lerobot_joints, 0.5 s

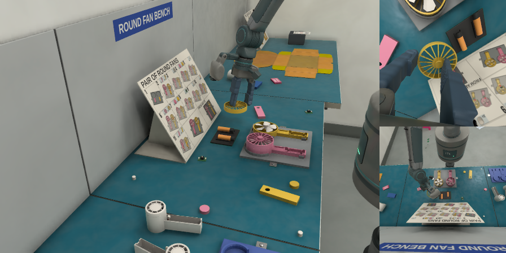R joints 16 50 98 24 29 3, 617 -114 90, 14 17 -98, 62 75 22, 52. Torso joints 256. Base. Camera 203 977 594, 43 -77 -46, -88 -48 -3
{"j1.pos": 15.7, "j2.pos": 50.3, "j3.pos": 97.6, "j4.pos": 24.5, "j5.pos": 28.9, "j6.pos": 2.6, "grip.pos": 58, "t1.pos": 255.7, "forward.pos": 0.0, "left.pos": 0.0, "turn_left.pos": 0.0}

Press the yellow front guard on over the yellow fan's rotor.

{"j1.pos": 12.2, "j2.pos": 49.1, "j3.pos": 102.0, "j4.pos": 27.4, "j5.pos": 25.5, "j6.pos": 2.5, "grip.pos": 50, "t1.pos": 255.7, "forward.pos": 0.0, "left.pos": 0.1, "turn_left.pos": 0.0}
